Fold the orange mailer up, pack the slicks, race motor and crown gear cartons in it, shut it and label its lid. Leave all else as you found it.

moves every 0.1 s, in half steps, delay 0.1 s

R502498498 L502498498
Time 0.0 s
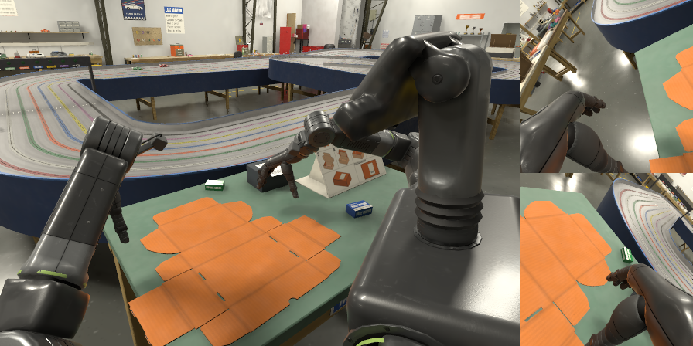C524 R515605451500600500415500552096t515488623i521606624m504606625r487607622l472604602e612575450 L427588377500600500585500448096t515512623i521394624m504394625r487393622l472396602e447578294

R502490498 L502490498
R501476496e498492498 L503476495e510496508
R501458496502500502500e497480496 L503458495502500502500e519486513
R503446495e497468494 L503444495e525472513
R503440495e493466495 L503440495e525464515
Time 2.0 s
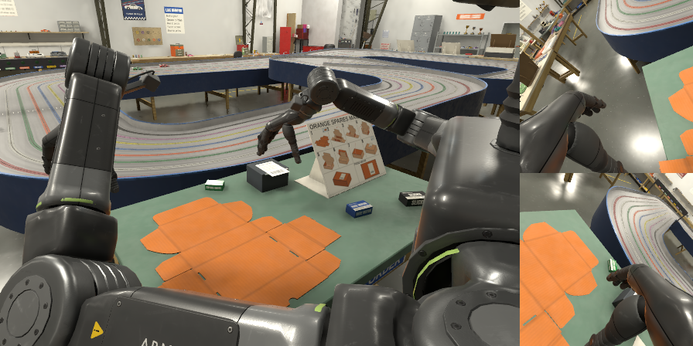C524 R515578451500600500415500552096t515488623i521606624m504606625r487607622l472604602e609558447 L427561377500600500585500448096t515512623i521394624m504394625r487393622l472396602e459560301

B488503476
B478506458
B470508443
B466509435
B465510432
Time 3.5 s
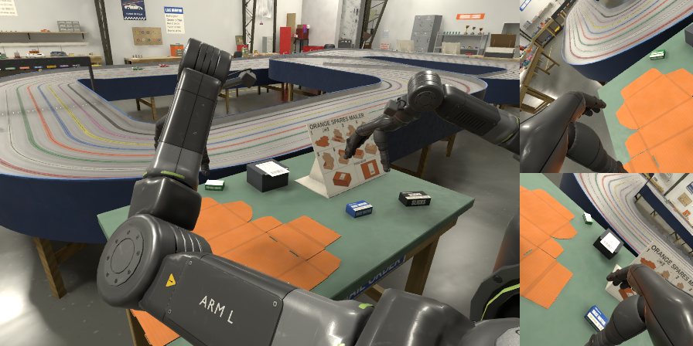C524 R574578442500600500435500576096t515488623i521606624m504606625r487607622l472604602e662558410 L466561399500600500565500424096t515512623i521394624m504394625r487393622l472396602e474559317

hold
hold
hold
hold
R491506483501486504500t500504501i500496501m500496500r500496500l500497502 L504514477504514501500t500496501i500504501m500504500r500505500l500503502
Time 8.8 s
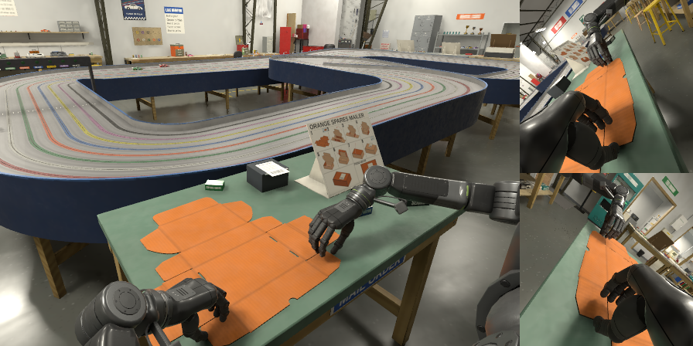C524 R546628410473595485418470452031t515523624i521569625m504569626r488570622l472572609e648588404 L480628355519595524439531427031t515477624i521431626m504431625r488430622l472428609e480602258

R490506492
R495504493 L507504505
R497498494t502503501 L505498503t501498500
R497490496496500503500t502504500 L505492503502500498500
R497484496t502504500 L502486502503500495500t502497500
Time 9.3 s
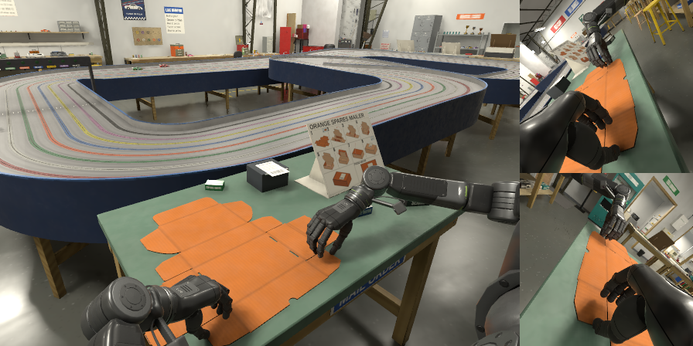C524 R545627410473595485418469452034t515520625i521569625m504569626r488570622l472572609e648588404 L481627356520595524439531427033t514479625i521431626m504431625r488430622l472428609e480602258

R499478496497500507500t502506500 L502476500505500495500t502496500
R499470494494500509500t501507499 L504470499509500492500t502494499
R499466494492500514500t501508499 L506464501512500489500t502493499
R494462491491500516500 L509462504514500487500t502491499
R489462488491500516500t501509499 L514460508516500487500t502490499
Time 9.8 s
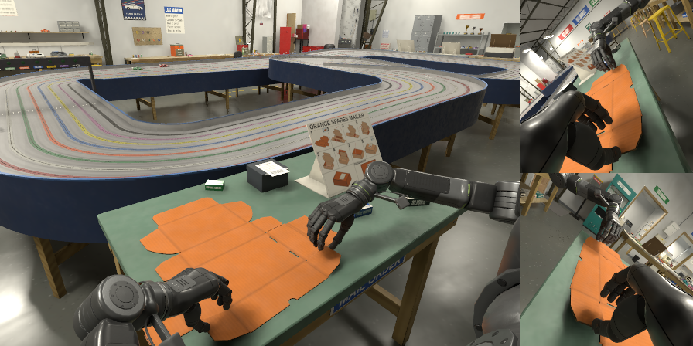C524 R544620409465592481420460454034t515520625i521569625m504569626r488570622l472572609e650588403 L482620357526592531441540430035t515481625i521431626m504431625r488430622l472428609e480603258

R484462483491500516500t502510498 L518462511514500487500t502489498
R480466479491500514500t502512498 L523468516512500489500t502487498
R475474478492500512500 L526474519511500492500t502486498
R476484480494500509500t502512498 L524484518509502492500t502487498
R483496487t502510498 L517498513t502489498
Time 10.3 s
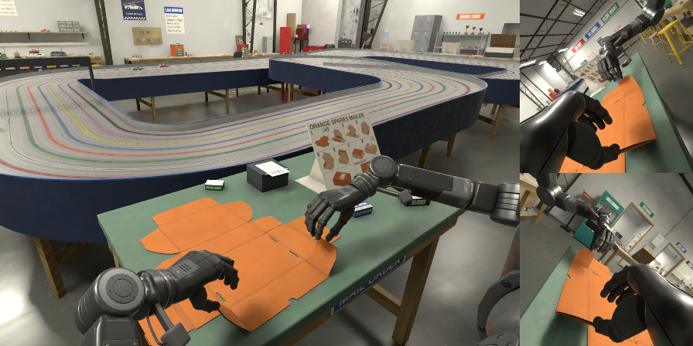C524 R540611405456586475425450457023t516531623i521569625m504569626r488570622l472572609e649589402 L487611360532586539444551434022t516468623i521431626m504431625r488430622l472428609e481604259

hold
Rt501499501 Lt501502500
Rt500495502 Lt500506502
Rt499493502 Lt500509502
R514510509500500498500t499491502 L486510489498500500500t499510503
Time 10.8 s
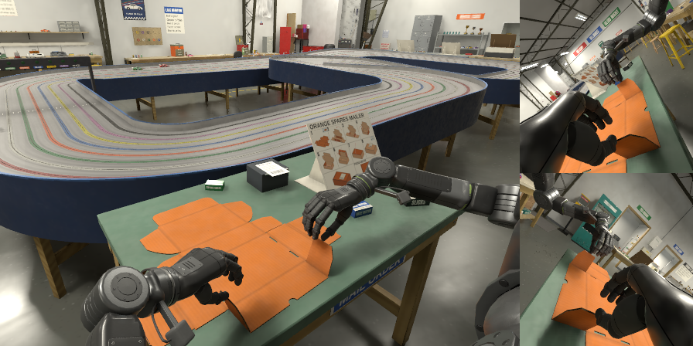C524 R540611405455586475425449457021t516533623i521569625m504569626r488570622l472572609e648590402 L487611361533586540444552435021t516466622i521431626m504431625r488430622l472428609e482604260

R536522528503500495500t499490502 L464520470494500503500t499511503
R546544536503500493500t499490502e526490495 L452544461495500505500t499511503
R541562533503500495500t499495501 L459564467495500505500
R516558511503500495500t500499500 L485560487t500501500
R482536483503498495500t500501500 L519534513496500503500t500499499
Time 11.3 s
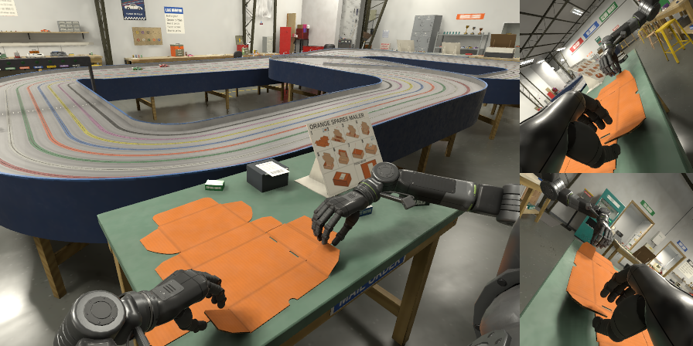C524 R548623411459588477423453456032t515523625i521569625m504569626r488570622l472572609e652590401 L479622354531588536443547433032t515478625i521431626m504431625r488430622l472428609e482604256

R463498468 L538498529496500503500t500498499
R461466469502500498500 L537466532
R461452469500502500500 L539452531
R454454460498500502500 L548454536504500499500
R448470455495500507500t500501499 L555470540507500495500
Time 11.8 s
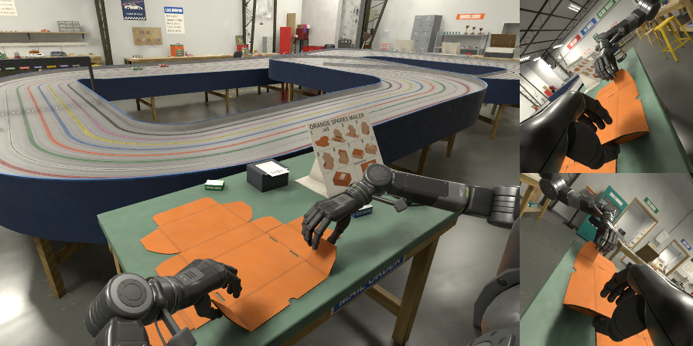C524 R538617403460589477423454456031t515523625i521569625m504569626r488570622l472572609e646590402 L489617362530589535443546432031t515477624i521431626m504431625r488430622l472428609e482605261

R446486453492500514500t500502499 L555486542512500489500
R449504457491500518500 L553504541516500487500t500498500
R456520462490500520500t500503500e475540474 L548520536517500484500
R465528468491500518500t500503500 L538528527514500487500
R477532478 L526530517509498492500t501498500
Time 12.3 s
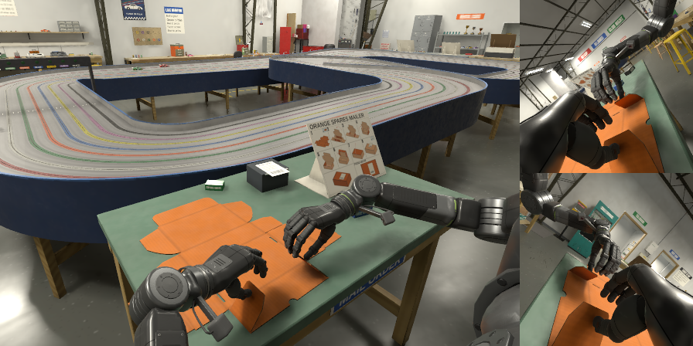C524 R525618393449581470430441460030t515524624i521569625m504569626r488570622l472572609e639599398 L501618373539581545448559438030t515476624i521431626m504431625r488430622l472428609e491612267

R485528487497500505500 L516528511
R488530488 L514530509502500498500
R492522491 L509522506502500500500
R495510495 L504510501502500500500
Rt500499500
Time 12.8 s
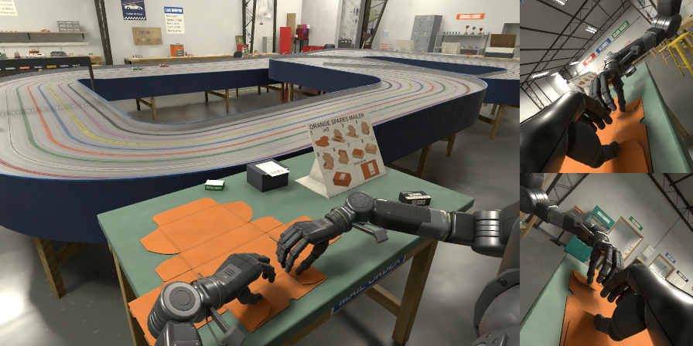C524 R523624390447579469432439460027t515527624i521569625m504569626r488570622l472572609e636603395 L504624375539579547449562440028t515474624i521431626m504431625r488430622l472428609e494614268

Rt500498500 L502500500t500501500
Rt500497500 Lt500502500
R502490502502500500500 L498492498498500502500
R511456512505500493500t500497501 L484456493491500508500t500503500
R519418527509500484500t500497501 L469418486486500511500
R525402544511500482500 L450402483484500513500
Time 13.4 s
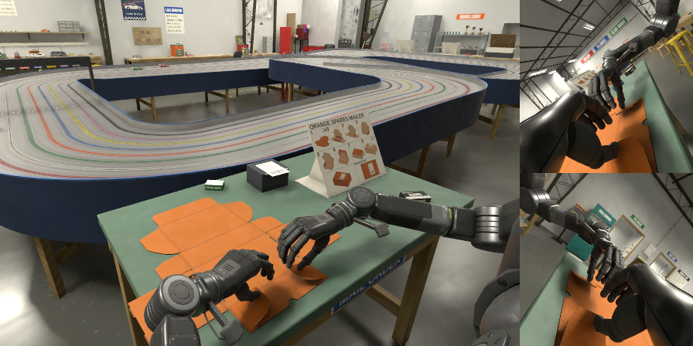C524 R524616393451583472428444459031t515524624i521569625m504569626r488570622l472572609e638597400 L501616374536583543447556437030t515476624i521431626m504431625r488430622l472428609e489610269

R526414558511502482500t500501500 L436414486484498513500t499500500
R519440578509510482500t500501500 L418440498484490513500t500499500
R510462594507518484500e494452534 L404462508486482511500
R500484604505524485500 L398484520487478509500
R494496607506526487500 L395496526489474508500
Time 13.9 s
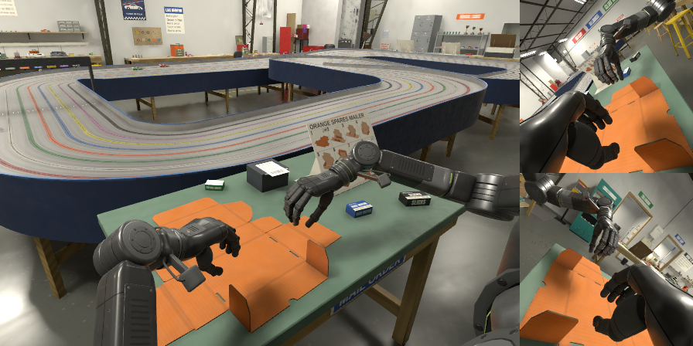C524 R528603414462591483417458463030t515524625i521569625m504569626r488570622l472572609e637584409 L480603373524591535449542425030t515476624i521431626m504431625r488430622l472428609e476598273

R490504604506526487500 L400506532489474508500
R485510603506524489500 L403512535489474508500
R474520599504524491500 L409522544491476506500
R467534592503522495500 L417534553494480503500
R460544585501520496500 L424544558496480503500
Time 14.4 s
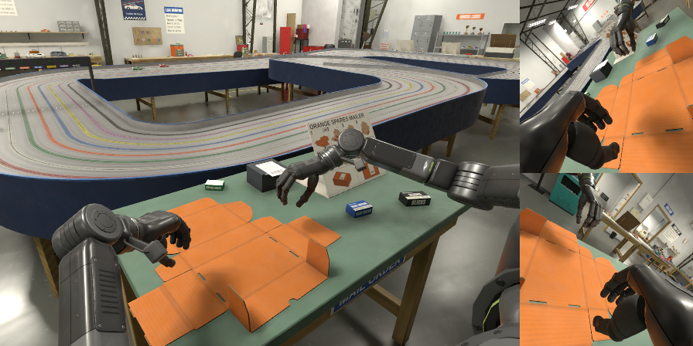C524 R523608440468594493408467481030t515524625i521569625m504569626r488570622l472572609e626581412 L455608384513594530465533412030t515476624i521431626m504431625r488430622l472428609e472591284

R456554578501518496500 L432552558498482502500
R459570563504516497500 L447570553499484504500
R468576543504512499500 L465576541499488504500
R483550520 L484552521
R495516505 L495516507500496502500
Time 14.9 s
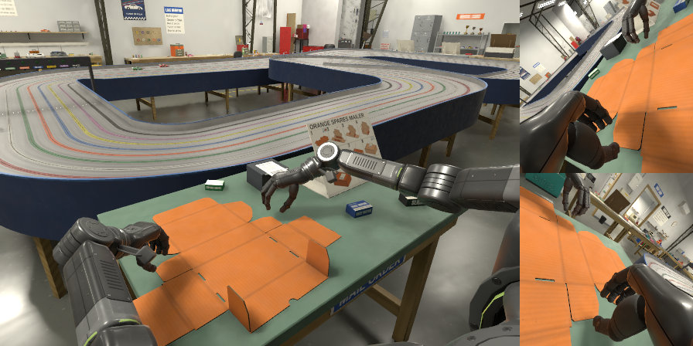C524 R514624455469595497405469492030t515524625i521569625m504569626r488570622l472572609e609583410 L442624395509595529475531408030t515476624i521431626m504431625r488430622l472428609e475588298

R502498498 L502498498
hold
hold
hold
hold
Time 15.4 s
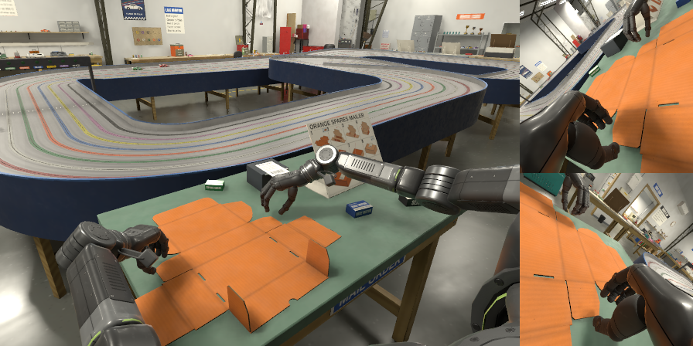C524 R514624455469595497405469491030t515524625i521569625m504569626r488570622l472572609e609583410 L442624395508595530475531408030t515476624i521431626m504431625r488430622l472428609e475588297

R500496498
hold
hold
hold
R499516494 L504518499
R494534491e491508494 L507534503
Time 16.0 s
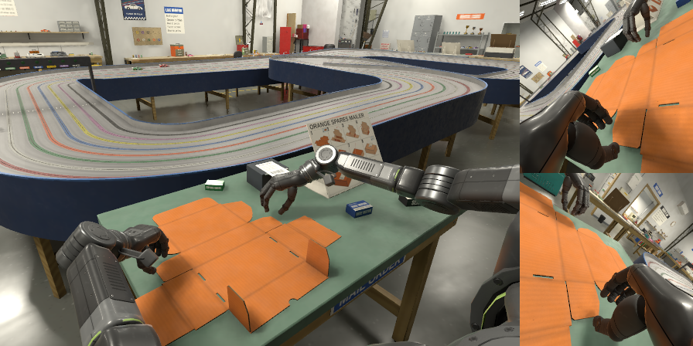C524 R514624455469595497405469491030t515524625i521569625m504569626r488570622l472572609e609583410 L442624395508595530475531408030t515476624i521431626m504431625r488430622l472428609e475589298

R491530487e489506494 L511530506
R489510488 L512508508
R489506488 L516506509
R488506488t501499500 L516506509
R490504490t502499500 L514504508t501502501
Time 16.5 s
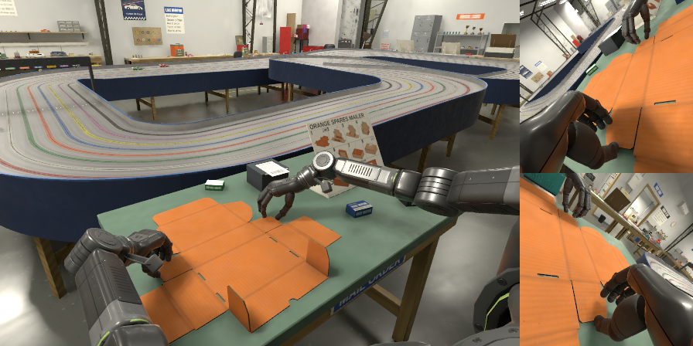C524 R511628452469595498405469491030t513524624i521569625m504569626r488570622l472572609e607584409 L444628397508595530476531408030t513476624i521431626m504431625r488430622l472428609e477589299

R492504491
R497498493 L507500503502500498500t504499501
R498492492498500502500t505503500 L506494499504500497500t505497500
R499486494 L506488499
R499478494499500506500t506505500 L507480497504500499500t506495500
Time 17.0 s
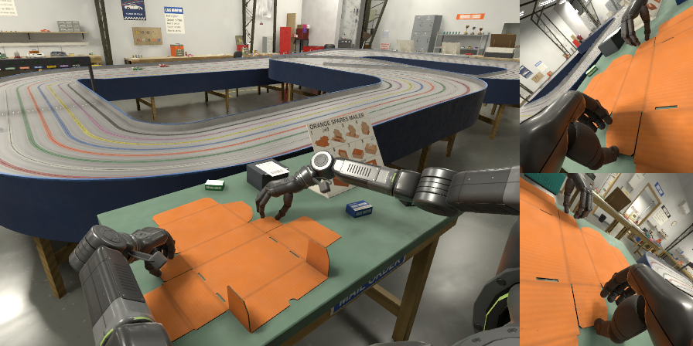C524 R510627452469595498405469491034t513520625i521569625m504569626r488570622l472572609e608584409 L445627398508595530476531408034t512480625i521431626m504431625r488430622l472428609e477590299

R500470492500500510500 L508470498510500498500t506493500
R500466490499500515500t505508499 L510466498513500495500t506492499
R495462487497500517500t505509499 L513462502517502495500t505491499
R491460485498500519500t506510499 L517460505519502494500t505490498
R486460480498500519500t506511499 L522462510519500492500t506489498
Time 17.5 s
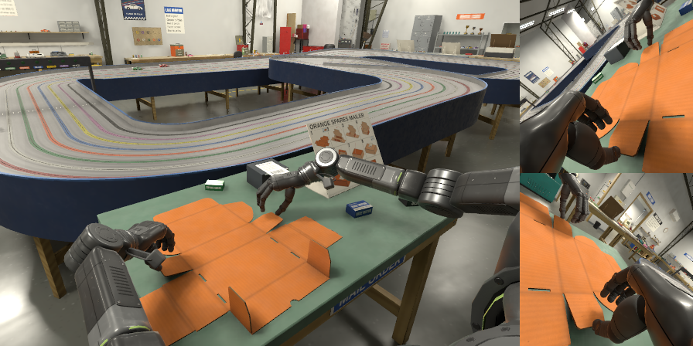C524 R510620451460592497409460492035t513519625i521569625m504569626r488570622l472572609e612585409 L446620398510592539476540412035t514481625i521431626m504431625r488430622l472428609e477592295

R481464477498500519500t506512498 L525464513517500493500t506488498
R477470474497500515500t507513498 L530472519513500493500t507487498
R475480474496500513500 L530480521511500496500t507488498
R478492482t506510498 L523492516t506489498
L512504510
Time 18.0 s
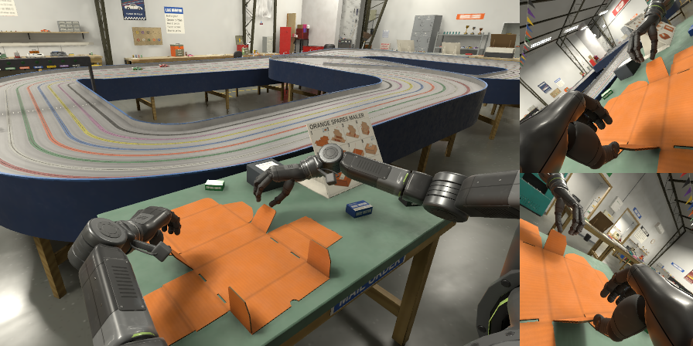C524 R505611446449586496414449493021t519533622i521569625m504569626r488570622l472572609e613587408 L452611401512586549478551417021t519467622i521431626m504431625r488430622l472428609e479594295

Rt500498501 Lt501501501
Rt498495502 Lt498505502
Rt497492503 Lt497508503
Rt496490503 Lt496510503
Rt496489502 Lt495512502
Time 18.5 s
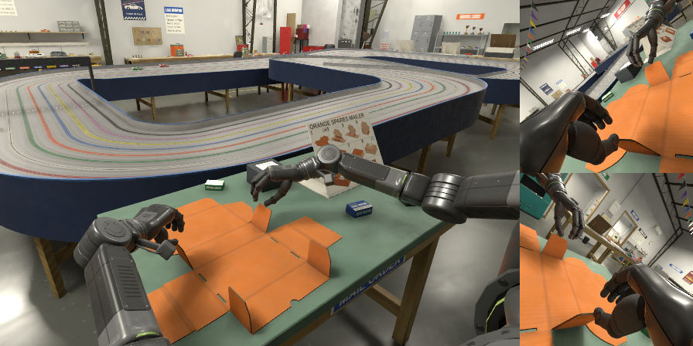C524 R505611446449586496415448493021t519533623i521569625m504569626r488570622l472572609e612587408 L452611402513586550478551417020t519466623i521431626m504431625r488430622l472428609e479594295

Rt496489502 Lt495512502
Rt497490501 Lt496512502
Rt498492501 Lt498509501
Rt500494501 Lt500507501
Lt502503501
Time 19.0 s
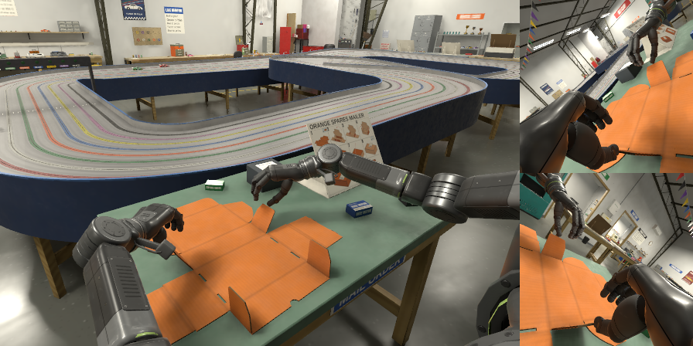C524 R505611446449586496414449493033t512521624i521569625m504569626r488570622l472572609e613587408 L452611401512586550478551417034t511480625i521431626m504431625r488430622l472428609e479594295

Rt503499501 L505508503t504500501
R497508494t504502501 Lt506496500
R499508496t505504500 L504508501t507494500
R516516509500500498500t506505500 L487514486500502498500t508492500
R540526529499500496500t507506500 L465526468496502499500t508493500
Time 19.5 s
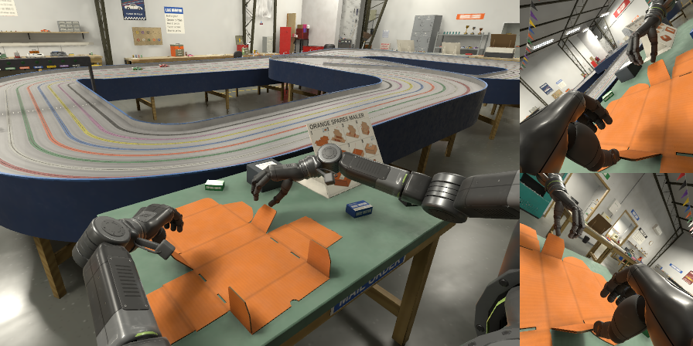C524 R506611447450586496414450492033t512521625i521569625m504569626r488570622l472572609e613587408 L450611400512586549477551417034t512479625i521431626m504431625r488430622l472428609e478594295

R548548536499500494500t506504500 L458548463494500499500t507494499
R540562529501500494500e502506498 L465562468494498501500
R511554502t499501499e489506496 L494554489496500501500t498500500
R480528481501500496500t498500500e483504495 L521528514496500503500t496502500
R461490467 L539490531
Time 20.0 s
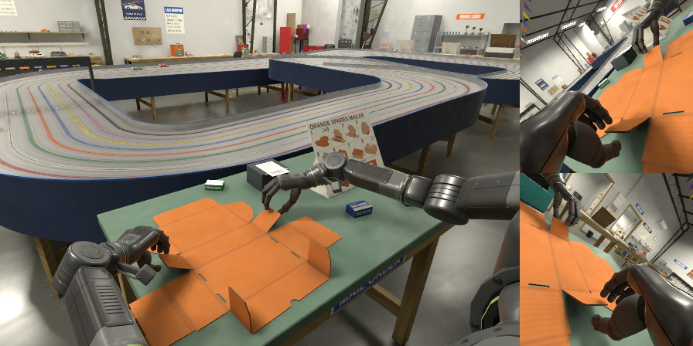C524 R512623452453588496412453492029t517525625i521569625m504569626r488570622l472572609e613589408 L445623396513588545477547415029t518475624i521431626m504431625r488430622l472428609e479595295

R463462468t498500500 L540462529
R461448465 L543450532e498492509
R453454458501500504500 L552454537504500499500
R448472451500500510500 L557472540509500496500
R448488451499500516500 L557488542515500495500
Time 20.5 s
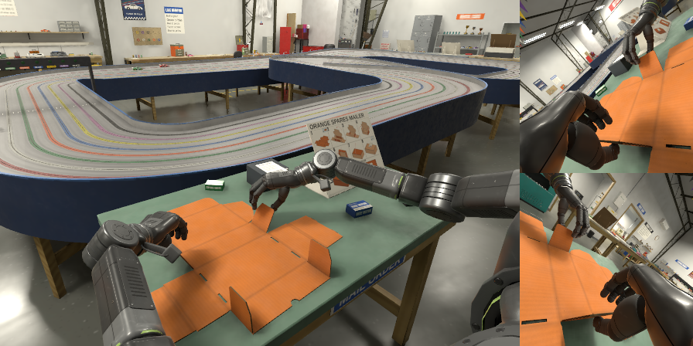C524 R502615443453588496412453492031t514523625i521569625m504569626r488570622l472572609e610588408 L456615405512588546477547415031t514477624i521431626m504431625r488430622l472428609e480595297

R452508454498500521500 L554508538519500494500t501498500
R457522459498500523500t501502499 L549522533523500493500
R469532467497500517500 L537530523517500495500t501497500
R480530479500500510500t502502499 L523530516510500498500
R485528487 L516528509504500499500
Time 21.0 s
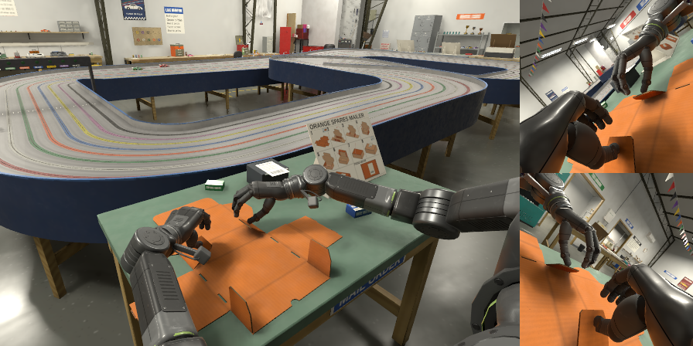C524 R491619433440580495420440493029t514525624i521569625m504569626r488570622l472572609e605596400 L467619414516580558479560423029t515475624i521431626m504431625r488430622l472428609e489601301

R487530486500500502500t501500500 L516528507t501499500
R492520489 L511520506502500500500t501500500
Rt501499501
Lt501501501
Rt500498501 Lt501502501
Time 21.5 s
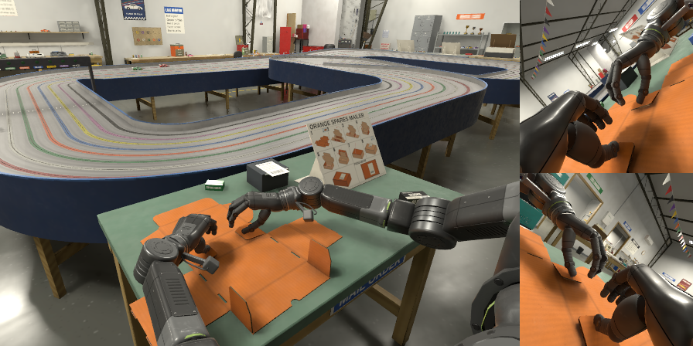C524 R488624431439579495421439493028t515526624i521569625m504569626r488570622l472572609e602598398 L470624416516579560479562424027t515473624i521431626m504431625r488430622l472428609e491602302

Rt500497501 Lt501503501
R505484503500500498500 L497484494496500501500
R518444511500500488500t500496501e526462538 L484444483488500502500t500504500
R536408519502500481500e542436559 L473408468481500506500t500504500
R555398522504500477500t500499500 L468400451479500506500t499501500
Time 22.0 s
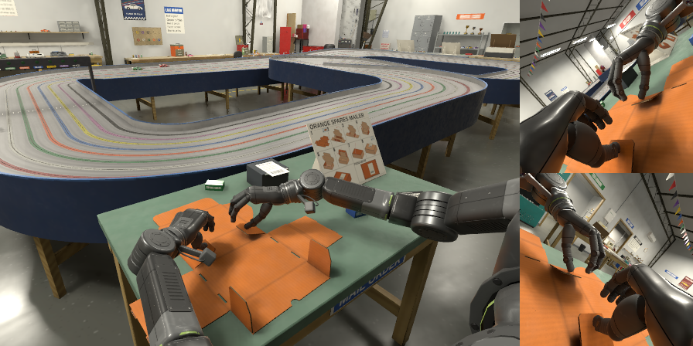C524 R492615434445583495417445493031t515523625i521569625m504569626r488570622l472572609e607591405 L467615413515583554478556420031t516477625i521431626m504431625r488430622l472428609e485599299

R573418520502500477500t500501500 L464418432479500506500
R592444521500500482500 L459446412481500506500
R603472519499500484500 L458472400483500505500t500499500
R609492517499500486500 L459494396486500503500
R610508519501498485500 L457508396488500502500
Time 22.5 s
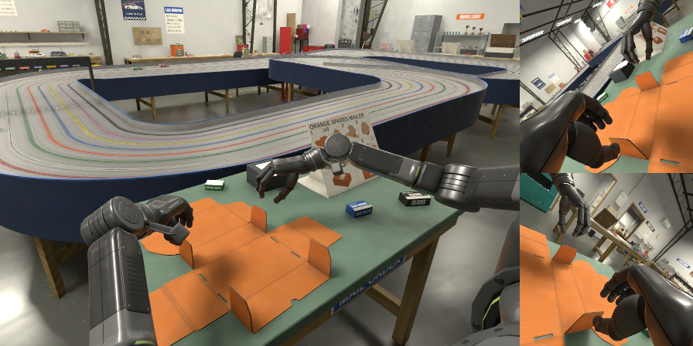C524 R518604440460592497409460493030t515524625i521569625m504569626r488570622l472572609e625582412 L456603388510592539477540412030t515476625i521431626m504431625r488430622l472428609e474594285

R609522526502498487500 L454524399488500502500
R603534529500500490500 L451534404488502502500
R600544532500500490500e563494490 L448544410490502502500
R587558530500500490500e551498488 L450558420492500502500
R566576524e532512486 L466578439494500501500
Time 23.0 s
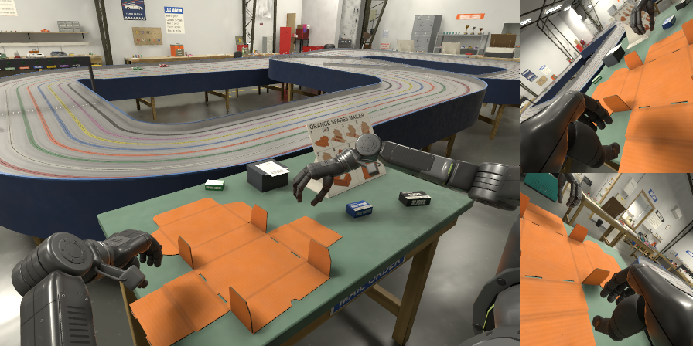C524 R541613447468595498406468492030t515524625i521569625m504569626r488570622l472572609e643580410 L445613367508594532475533409030t515476625i521431626m504431625r488430622l472428609e472594268

R543578512499500496500 L478578459496500501500
R521548504 L492548479
hold
R502498500 L502498498
hold
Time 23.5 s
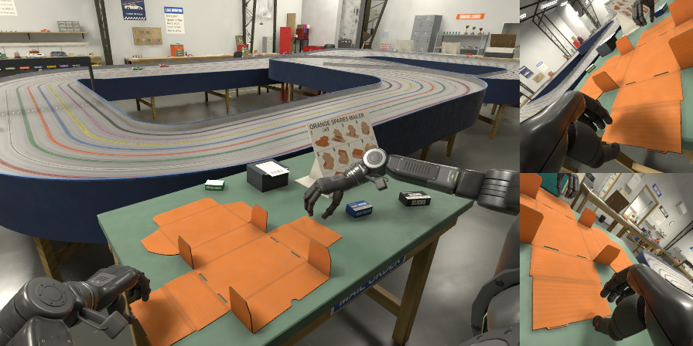C524 R547624449469595497405469492030t515524625i521569625m504569626r488570622l472572609e645583408 L442624361508595530475531408030t515476625i521431626m504431625r488430622l472428609e474597264

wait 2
R497518496 L504516501
R495534495500498500500 L511530504
R490530490 L516528507
R488508490 L514508509
R487506484t500499500 L514498509
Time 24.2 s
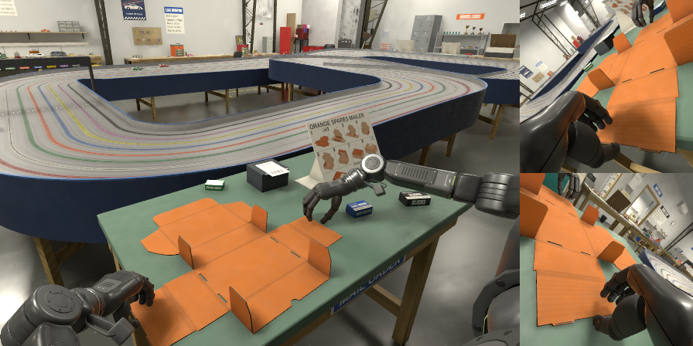C524 R545628448469595497405469491029t515525625i521569625m504569626r488570622l472572609e643585407 L444628363508595530475531408030t515476625i521431626m504431625r488430622l472428609e476599265

R485506485 L514498509
R488506488 L512498508t501499499
R490504492t504502500 Lt502497499
R495500493t505504499 L505496505t504495499
R495494493t506505499 L505492503t504494499
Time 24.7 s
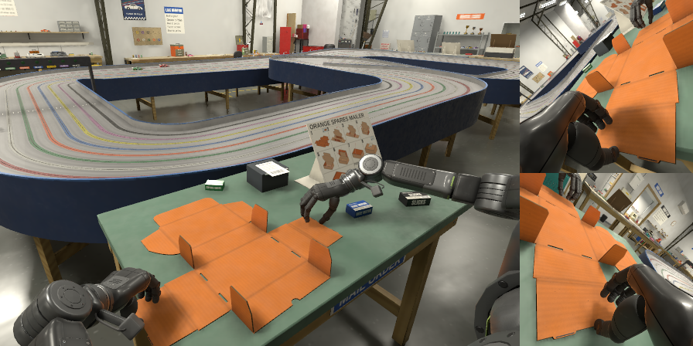C524 R543627447470595498405470491034t511520625i521569625m504569626r488570622l472572609e642585408 L446628364508595530475531408034t512480624i521431626m504431625r488430622l472428609e476599266

R495488493t507506499 L504488501t504494500
R495482493t507507499 L506484501t505492500
R494478491t507509499 L506480501t506491499
R494478491t507511499 L507480503t507489499
R494480491t507512499 L507480505t507488498
